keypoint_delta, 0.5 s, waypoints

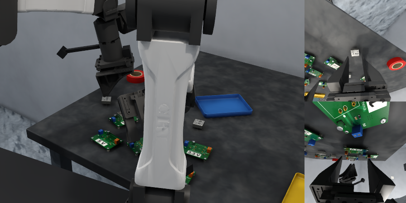R 0 483 686, -39 64 66, -86 0 -51, 75. L -114 474 892, 21 98 1, -3 -1 100, 38. Camera 520, 2 49 87, 100 -4 0

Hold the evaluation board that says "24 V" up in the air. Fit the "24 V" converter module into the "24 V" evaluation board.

R500520500 L501518500500500495499500504
